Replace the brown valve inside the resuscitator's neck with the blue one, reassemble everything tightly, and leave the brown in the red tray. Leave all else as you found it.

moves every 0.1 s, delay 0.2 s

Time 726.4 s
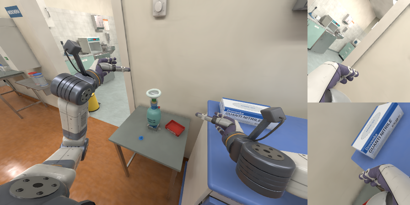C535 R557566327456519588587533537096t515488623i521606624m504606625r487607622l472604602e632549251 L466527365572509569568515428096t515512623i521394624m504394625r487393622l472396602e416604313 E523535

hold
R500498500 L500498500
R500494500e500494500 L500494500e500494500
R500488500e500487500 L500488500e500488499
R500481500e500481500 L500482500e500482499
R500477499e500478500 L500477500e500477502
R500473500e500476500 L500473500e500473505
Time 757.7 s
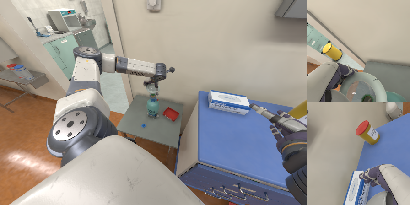C547 R592562300495519598594533499096t515488623i521606624m504606625r487607622l472604602e630543201 L501620396502600499560498420096t514514622i522391623m504402626r487402622l472402605e438548355 E546548

L500502501499447502500e536506506
L500502500500465503500
L500502500500485503500
hold
hold
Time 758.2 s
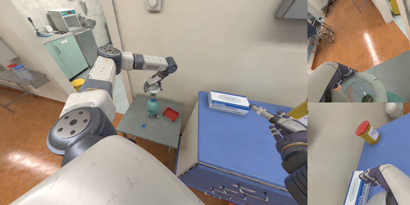C547 R592562300495519598594533499096t515488623i521606624m504606625r487607622l472604602e630544200 L501620396502600501600498497096t515514622i521391623m504403626r487402622l472402605e456550360 E546548

hold
L499503500499502502500t499492502i499513504m501503500
L499502500499503502500t500499500i500501500m500501500
L499502500499504502500t500502500i500498499m500498500r500498500l500498499
L499502500499505501500t500502499i500496498m500495500r500495500l500496497
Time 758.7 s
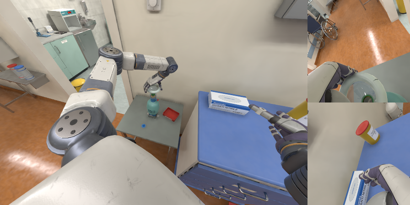C547 R592562300494519598594533499096t515488623i521606624m504606625r487607622l472604602e630544201 L501620396501600501600499499096t515515622i521391623m504403626r487402622l472402605e456550360 E546548

L500502500499511501500t500505498i500491494m500487497r500487497l500489493
L500501500500519501500t500512493i500481486m500479491r500481492l498479485
L500501500500534501500t504515489i500480483m500482491l499485489
Re500501500 L499500500500547501500t499507494i500490490m500488493r500488493e471493494
L499500499500555501500t497500499i500503501
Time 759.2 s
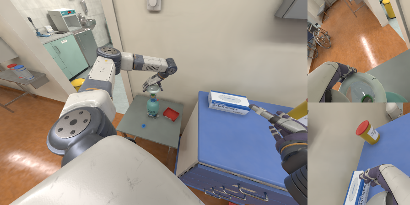C548 R592562300494519598594533499096t515488623i521606624m504606625r487607622l472604602e630544200 L501621396501600500598499483096t516522619i521383619m504391623r487390619l472390598e454550359 E546548

L500499499500555500500t497496502i500508507l500498498
L500500499500554500500
L500500500500555500500
L499500500500554500500
L499499500500554499500
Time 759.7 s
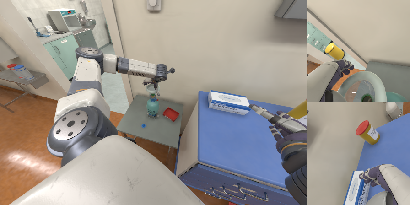C547 R592562300494519598594533499096t515488623i521606624m504606625r487607622l472604602e630544200 L501621396500600500545500411096t515528614i521378614m504379616r487378612l472384594e435549354 E546548

L499499500500549499500
L500500501500546499500
L500501501500542499500
L500500502500537499500
L499500502500535499500
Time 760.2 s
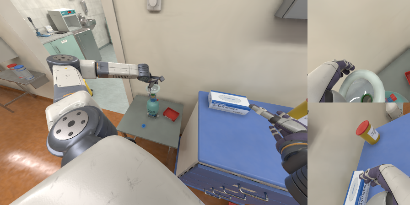C547 R592562300494519598594533499096t515488623i521606624m504606625r487607622l472604602e630544200 L501621395499600500456499410096t515528614i521379615m504379616r487378612l472384593e416551343 E546548

L499500502500534500500
L499500501500534500500
L500500501500535500500
L500500501500535500500
L501500500500539500500
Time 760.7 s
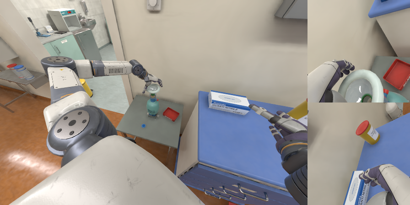C547 R592562300494519598594533499096t515488623i521606624m504606625r487607622l472604602e630544200 L501621395499600500411499455096t515528614i521379615m504379616r487378612l472384593e414551341 E546548

L501499500500542499500
Re500500499 L501500500499546499500e532498520
L501500500500551500500
L501499500500555500500
L501500499500555500500
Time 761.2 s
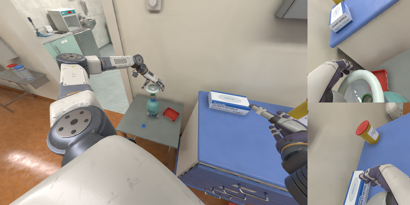C547 R592562300494519598594533499096t515488623i521606624m504606625r487607622l472604602e630544200 L501621395500600500403500524096t515528614i521379615m504379616r487378612l472384593e424551348 E546548

L500500500500556500500e554501519
L500501500500555501500
L500500500501555501500e549496511
L500501500501556501500
L499500500501544502500
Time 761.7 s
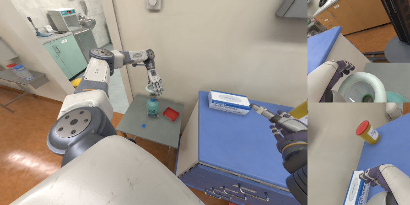C548 R592561300495519598594533499096t515488623i521606624m504606625r487607622l472604602e630543200 L501620395501600500466501594096t515528614i521379615m504379616r487378612l472384593e450551358 E546548

L499500500500522502500
hold
L499501501
hold
Lt500497502i500507504m500507504r500506504l500506505
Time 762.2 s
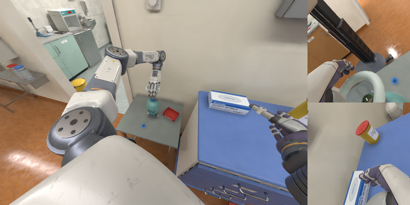C547 R592562300494519598594533499096t515488623i521606624m504606625r487607622l472604602e630543200 L501620395500600500525500597096t515528614i521379615m504379616r487378612l472384593e462551360 E546548

Lt500488507i500513508m500513508r500512508l500512509
L500500500500499500500i500513508m500513508r500512508
L500500500500498500500t500490505i500511506m500512505r500512506l500513508
Lt500495503i500512504m500512502r500512503l500509505
L499500500500498500500t500496502i500511502m500512500r500512501l500505502
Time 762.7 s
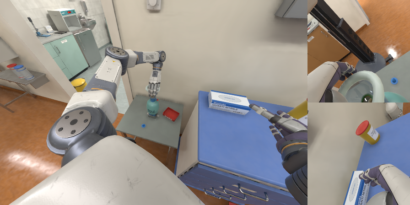C548 R592562300494519598594533499096t515488623i521606624m504606625r487607622l472604602e630543200 L501620396500600500524500597096t515519619i521389622m504389623r487388619l472396602e462551360 E546548

L500500500500498500500t500495502i500497499m500506500r500511500l500502501
L500500500500498500500t501501499m500506500r500505500
L500500500500497500500t501494502i500506502m500501501r500505500l500502501
L500500500500491500500t501484504i500516503m500503501l500502501e495497500
L500499500500481500500t501473505i499520503m500505500
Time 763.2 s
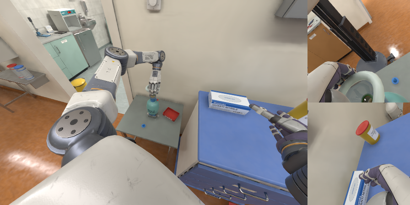C547 R592562300494519598594533499096t515488623i521606624m504606625r487607622l472604602e630543200 L501620396500600500521500598096t514514622i521394624m504403625r487404621l472404606e461551360 E546548

L500499500500465500500t501471504i499517502
L499500500500451500500t502472504m500506500r500505501l500501500e462500495
L499500500500444499500t501474504
L499500500500442499500i499517502
L499500500500441499500
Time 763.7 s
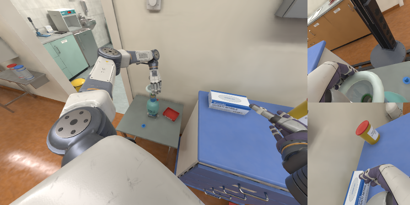C548 R592562300494519598594533499096t515488623i521606624m504606625r487607622l472604602e630543200 L501620395499600501474499597092t515510623i522400625m504405625r487406621l472406607e452551359 E546548

Re500501500 L500500500500442499500e446497477
L500500500500445499500
L500500500500449499500
L500500500500454499500
L500500500500460499500
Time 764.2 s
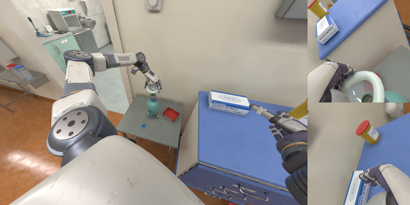C547 R592562300494519598594533499096t515488623i521606624m504606625r487607622l472604602e630544200 L501620396499600500404499529092t515511623i521401625m504406625r487407622l472407607e426550349 E546548

L500501500500463499500
L500501500500463499500
L500501500500464500500
L501501500500465500500
L500501501500464499500
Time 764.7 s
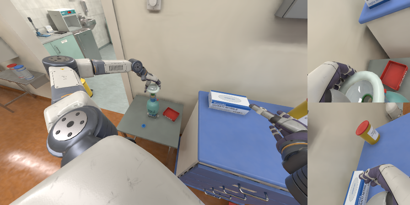C547 R592562300494519598594533499096t515488623i521606624m504606625r487607622l472604602e630544200 L501620396499600500410499457092t515511623i521401625m504406625r487407622l472407607e414551341 E546548

L500501501500462499500
L500500501501460500500
L500500501501456500500
Re499500500 L500501501501449500500e530493521
L501501502500443500500
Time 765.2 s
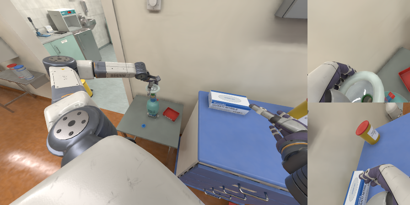C547 R592562300494519598594533499096t515488623i521606624m504606625r487607622l472604602e630544200 L501620395500600499456499410092t515511623i521401625m504406625r487407622l472407607e415551342 E546548

L500500502501442501500
L500501501501441501500
L500501501500442501500e552495520
L500501501500442501500t501475504i498514502r501503500
L499501501500441501500
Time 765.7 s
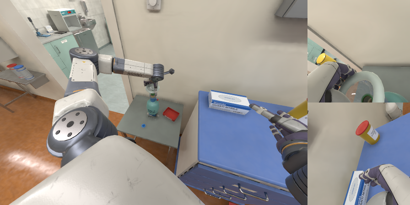C547 R592562300495519598594533499096t515488623i521606624m504606625r487607622l472604602e630543200 L501620395501600500549499413092t515511623i521401625m504406626r487408622l472407607e435548354 E546548

L499500500500447501500
L500499500500463501500
L500497500500479501500
L500493499500491500500
L500491499e501495500
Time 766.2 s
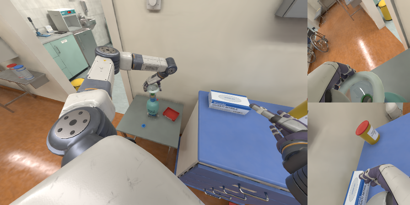C548 R592562300495519598594533499096t515488623i521606624m504606625r487607622l472604602e630543200 L501619396500600500599500486092t515511623i521401625m504406626r487408622l472407607e454550359 E546548

L500494500e500495500
Le500498500
Lt499475504
hold
hold
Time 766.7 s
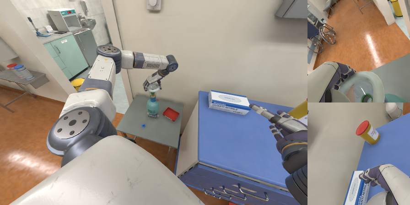C547 R592562300494519598594533499096t515488623i521606624m504606625r487607622l472604602e630544200 L501617396500600500600500494092t515511623i521401625m504406626r487408622l472407607e455549360 E546548

L500493499
L500486498
L504485489500502500500e497490499
L508488478499506500500e498487499
L512492467500511500500e498487499
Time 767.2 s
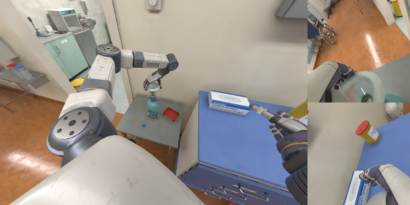C548 R592562300494519598594533499096t515488623i521606624m504606625r487607622l472604602e630544200 L501614395500600500600500494092t515511623i521401625m504406626r487407622l472407607e455548359 E546548

L513495460500516500500e499487499
L514497458500518500500e500488499
L514499458499518500500e503494500
L514504459499519500500e506497500
L514509460499519500500
